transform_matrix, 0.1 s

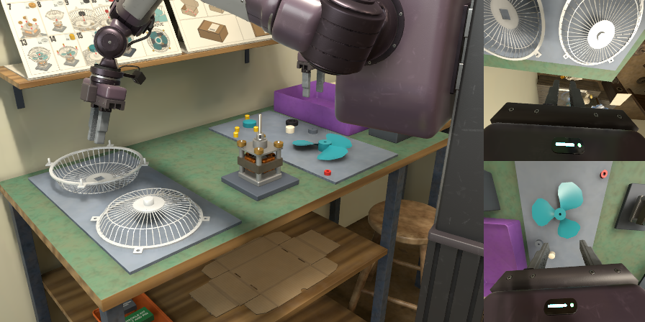R 432 -399 191, 0 0 -100, 10 99 0, 60. L 632 239 205, 5 31 -95, -98 19 1, 20. Base. Camera -218 866 589, 54 -74 -41, -81 -58 -1
right matrix: -0.995 0.103 -0.003 0.432 0.103 0.995 0.003 -0.399 0.004 0.003 -1.000 0.191; gripper: 0.060
left matrix: -0.179 -0.982 0.052 0.632 -0.932 0.186 0.310 0.239 -0.314 0.007 -0.949 0.205; gripper: 0.020
base: 0.000 0.000 0.000

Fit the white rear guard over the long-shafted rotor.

right matrix: -0.975 0.224 0.003 0.440 0.224 0.975 -0.001 -0.440 -0.003 0.000 -1.000 0.191
left matrix: -0.477 -0.859 0.185 0.669 -0.800 0.511 0.313 0.223 -0.364 0.001 -0.931 0.172
